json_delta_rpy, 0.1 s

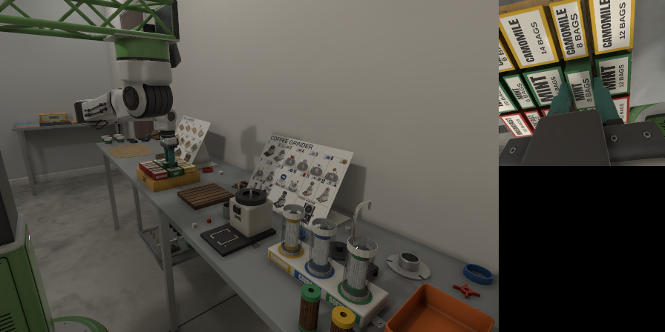R 544 428 111, 0 -1 -100, 0 -100 1, 33. Base. Camera 75 -808 483, 59 75 -30, 79 -62 1

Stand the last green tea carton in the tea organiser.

{"arm": {"position": {"x": -0.1, "y": 0.1, "z": -4.1}, "grip": 0.32}}
